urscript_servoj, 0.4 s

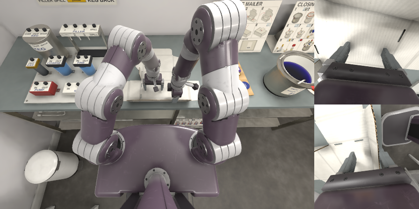R joints -17 36 0 133 -1 7 -72, 358 -97 67, 6 2 -100, -100 0 -6, 66. L joints -24 41 23 90 -1 25 25, 436 22 15, 1 0 -100, 0 100 0, 93. Torso joints 688. Base. Head 0 66. Camera -3 1 741, 41 0 -91, 0 -100 0
servoj([-0.2987, 0.6226, 0.0044, 2.3275, -0.0170, 0.1231, -1.2598]) # right
rq_move(75) # right
servoj([-0.4194, 0.7214, 0.4100, 1.5636, -0.0096, 0.4401, 0.4277]) # left
rq_move(3) # left
set_torso([0.688])
set_base([0.000, 0.000, 0.0000])
set_head([-0.0013, 1.1526])

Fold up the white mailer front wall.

servoj([-0.2430, 0.6966, -0.0307, 2.1797, 0.0081, 0.2669, -1.3405]) # right
rq_move(76) # right
servoj([-0.4236, 0.7515, 0.4171, 1.5475, -0.0301, 0.4259, 0.4509]) # left
rq_move(1) # left
set_base([0.000, 0.000, 0.0004])
